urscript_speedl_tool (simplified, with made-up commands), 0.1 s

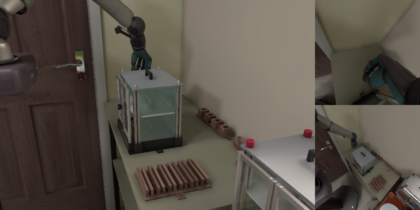R -105 303 1225, -28 96 -6, 46 19 87, 8, tips 16 35 124, 21 57 125, 4 58 126, -13 52 122, -27 54 109. Base. Camera 506, 0 35 94, 100 1 0

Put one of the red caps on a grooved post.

speedl(in_tool([-0.013, -0.208, -0.123, -0.42, -0.35, -0.06]), a=5)
rq_move(255)
set_thumb([0.000, 0.000, 0.000])
set_index([0.000, 0.000, 0.000])
set_middle([0.000, 0.000, 0.000])
set_ring([0.000, 0.000, 0.000])
set_little([0.000, 0.000, 0.000])
set_base([0.000, 0.000, 0.00])
